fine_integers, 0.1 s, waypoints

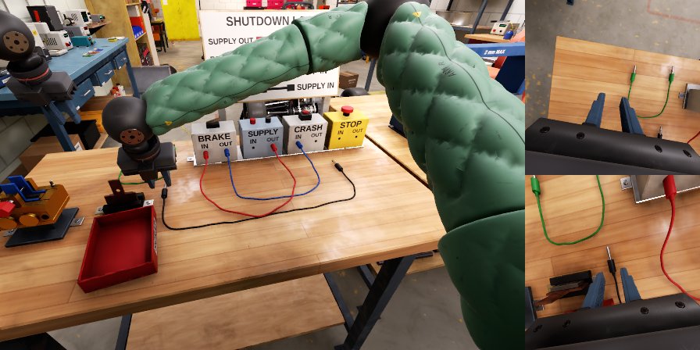R 694 71 60, 35 -3 -94, -8 -100 0, 28. L 879 272 180, 32 -6 -95, -17 -98 0, 27. Camera 148 -23 441, 77 -25 -59, -31 -95 1
69449,7071,6030,30749,-1156,5509,2816,87912,27211,18036,30580,-2661,5085,2700

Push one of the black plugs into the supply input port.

69387,7196,5850,30772,-1143,5493,2816,87898,27187,18059,30619,-2655,4947,2700
